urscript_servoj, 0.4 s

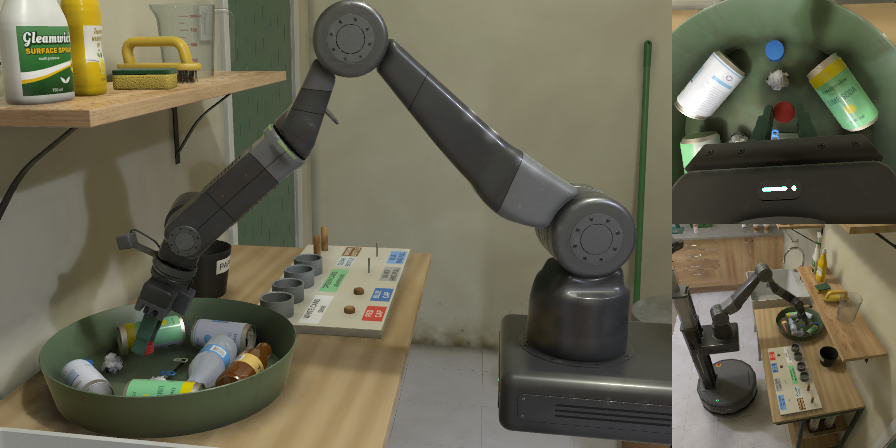R joints -12 58 73 -6 25 11, 734 63 57, 41 4 -91, 10 -100 0, 30. Torso joints 458. Base. Camera 189 1131 538, 20 -95 -24, -98 -21 -1
servoj([-0.2022, 1.0069, 1.2786, -0.0969, 0.4355, 0.1867])
rq_move(185)
set_torso([0.458])
set_base([0.000, 0.000, 0.0000])

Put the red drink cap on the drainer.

servoj([-0.1005, 0.8074, 1.4700, 0.0725, 0.4128, -0.0941])
rq_move(193)
set_base([0.000, 0.000, -0.0004])
